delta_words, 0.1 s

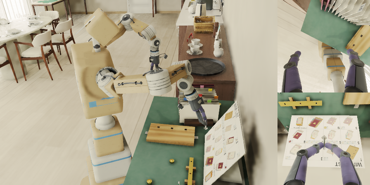R 284 760 1041, 42 90 -13, 28 1 96, 2, tips 0 -8 146, 0 10 146. L 68 742 1571, 0 100 0, 30 0 -95, 126, tips 0 75 146, 0 -74 147. Base. Camera 1007, -3 48 88, 100 6 0

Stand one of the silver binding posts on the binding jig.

R left 5 down 25 away 42 tipnear 2 ccw 8 tipleft 5 close 2t500506497i500491496 L right 0 tipaway 0 B500500500
